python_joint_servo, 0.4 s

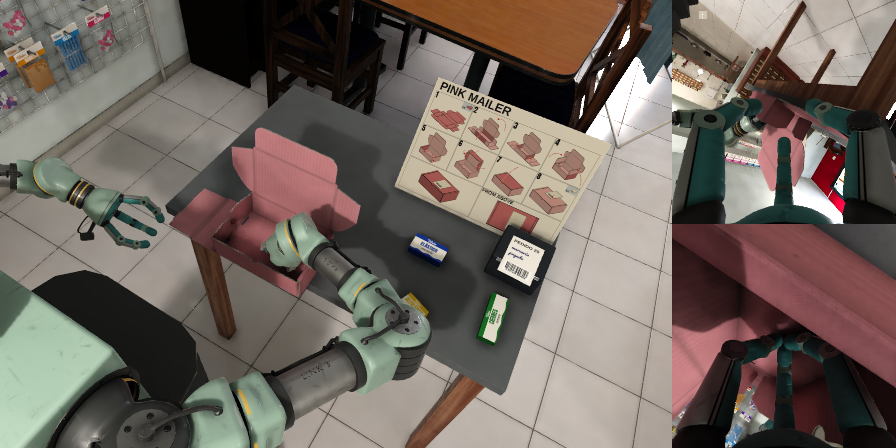R joints 75 32 -95 102 -132 63 61, 533 -44 817, 28 39 -88, -96 9 -26, 4, tips 0 -11 146, 7 4 144, -9 6 147. L joints 38 73 -70 107 -48 39 53, 405 232 836, 25 -85 -46, 29 52 -80, 56, tips 0 36 146, 31 -18 147, -31 -18 146. Torso joints 343. Base. Camera 30 -412 1753, 55 26 -80, 51 -86 7
right.servo_j([1.307, 0.563, -1.652, 1.780, -2.312, 1.094, 1.060])
right.gripper.move(0.004)
right.move_thumb(0.000, -0.011, 0.146)
right.move_index(0.007, 0.004, 0.144)
right.move_middle(-0.009, 0.006, 0.147)
left.servo_j([0.671, 1.279, -1.226, 1.873, -0.834, 0.682, 0.919])
left.gripper.move(0.056)
left.move_thumb(0.000, 0.036, 0.146)
left.move_index(0.031, -0.018, 0.147)
left.move_middle(-0.031, -0.018, 0.146)
torso.move(0.343)
base.move(0.000, 0.000, 0.000)

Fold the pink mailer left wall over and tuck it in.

right.servo_j([1.283, 0.556, -1.660, 1.756, -2.316, 1.078, 1.057])
right.gripper.move(0.033)
right.move_thumb(0.000, -0.011, 0.147)
right.move_index(0.046, 0.024, 0.154)
left.servo_j([0.368, 1.162, -1.105, 1.688, -0.498, 0.721, 0.600])
left.gripper.move(0.057)
left.move_thumb(0.000, 0.037, 0.146)
left.move_index(0.031, -0.019, 0.147)
left.move_middle(-0.031, -0.019, 0.147)
